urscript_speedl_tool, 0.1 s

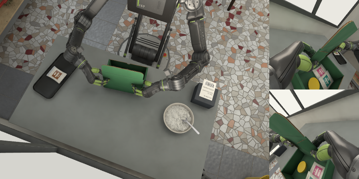R -106 976 378, 91 42 0, 0 0 -100, 2, tips 14 39 123, 23 56 124, 7 56 123, -10 43 56, -22 42 51. L 42 977 347, -76 42 50, 55 0 84, 5, tips 16 -38 123, 23 -59 125, 6 -58 124, -10 -43 56, -22 -42 51. Base. Camera 1134, 4 95 31, 100 -4 0

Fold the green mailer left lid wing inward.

speedl(in_tool([0.000, 0.000, 0.000, 0.00, 0.00, 0.00]), a=5) # right
rq_move(253) # right
set_thumb([0.000, 0.000, 0.000]) # right
set_index([0.000, 0.000, 0.000]) # right
set_middle([0.000, 0.000, 0.000]) # right
set_ring([0.000, 0.000, 0.000]) # right
set_little([0.000, 0.000, 0.000]) # right
speedl(in_tool([0.000, 0.000, 0.000, 0.00, 0.00, 0.00]), a=5) # left
rq_move(255) # left
set_thumb([0.000, 0.000, 0.000]) # left
set_index([0.000, 0.000, 0.000]) # left
set_middle([0.000, 0.000, 0.000]) # left
set_ring([0.000, 0.000, 0.000]) # left
set_little([0.000, 0.000, 0.000]) # left
set_base([0.000, 0.000, 0.00])
